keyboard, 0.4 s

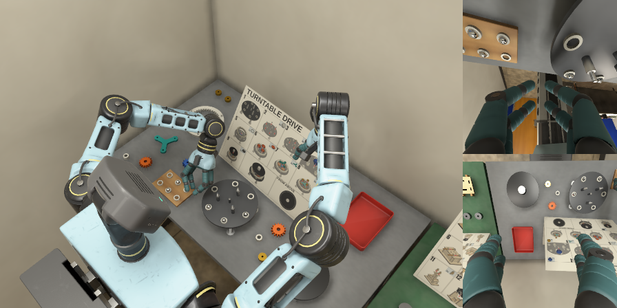R 197 931 680, 0 100 0, -71 0 70, 112, tips 19 -66 131, 19 66 131, -19 66 131, -19 -66 131. L -169 1198 793, -32 76 -56, 86 -1 -50, 13, tips 18 15 131, 19 -15 131, -19 -15 131, -19 15 131. Base. Camera 1310, -3 79 61, 100 4 0

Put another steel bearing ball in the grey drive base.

L> a30 f42 w36 k2 q6 x1
